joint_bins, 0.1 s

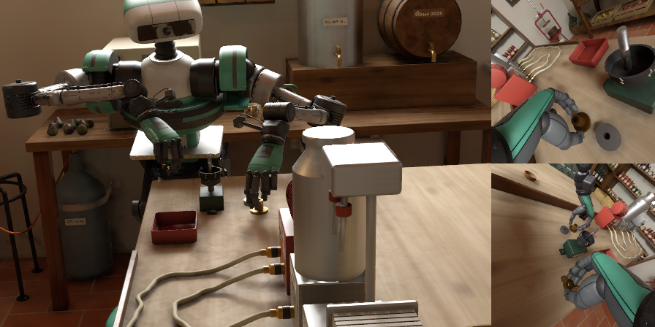R joints 105 35 -85 121 69 -66 44, 442 49 73, -1 0 -100, 68 73 -1, 13, tips 15 29 124, 23 58 126, 6 56 125, -10 43 56, -22 42 51. L joints 60 62 -37 103 68 -69 9, 590 288 32, 0 0 -100, -94 35 0, 40, tips 15 -19 124, 24 -74 126, 6 -74 125, -10 -41 66, -22 -39 60. Torso joints 153. Base. Camera 2283 372 640, -95 -6 -29, -6 100 -4

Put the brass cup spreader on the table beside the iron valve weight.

128 128 128 128 128 128 128 0 128 128 128 128 128 128 128 128 128 128 128 128 128 128 128 129 128 129 128 129 126 128 107 128 128 128 128 128 128 128 128 128 128 128 128 128 128 128 128 128 128 128
